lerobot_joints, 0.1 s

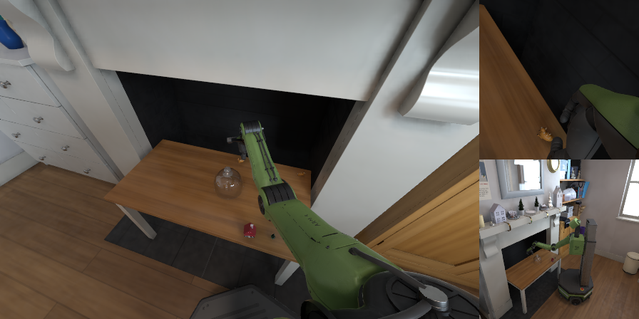R joints 50 2 55 -74 3, 714 -180 49, -10 1 -99, 99 -7 -10, 16, tips 17 25 107, 17 68 108, 6 44 74, -10 40 66. Torso joints 333. Base. Head -14 45. Camera 129 -20 621, 69 -17 -70, -25 -97 0
{"j1.pos": 49.6, "j2.pos": 2.2, "j3.pos": 55.5, "j4.pos": -73.9, "j5.pos": 3.0, "grip.pos": 16, "thumb_x.pos": 16.9, "thumb_y.pos": 24.8, "thumb_z.pos": 106.6, "index_x.pos": 17.2, "index_y.pos": 67.6, "index_z.pos": 107.7, "middle_x.pos": 6.0, "middle_y.pos": 43.7, "middle_z.pos": 74.3, "ring_x.pos": -10.0, "ring_y.pos": 40.2, "ring_z.pos": 65.5, "t1.pos": 332.6, "forward.pos": 0.0, "left.pos": 0.0, "turn_left.pos": 0.0, "pan.pos": -14.3, "tilt.pos": 44.8}

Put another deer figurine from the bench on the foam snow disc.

{"j1.pos": 49.8, "j2.pos": 2.1, "j3.pos": 53.7, "j4.pos": -72.2, "j5.pos": 2.3, "grip.pos": 13, "thumb_x.pos": 17.0, "thumb_y.pos": 25.3, "thumb_z.pos": 105.6, "index_x.pos": 17.7, "index_y.pos": 64.7, "index_z.pos": 107.2, "middle_x.pos": 6.0, "middle_y.pos": 43.7, "middle_z.pos": 73.3, "ring_x.pos": -10.0, "ring_y.pos": 40.6, "ring_z.pos": 65.1, "t1.pos": 332.6, "forward.pos": -0.1, "left.pos": 0.0, "turn_left.pos": 0.0, "pan.pos": -14.2, "tilt.pos": 44.7}
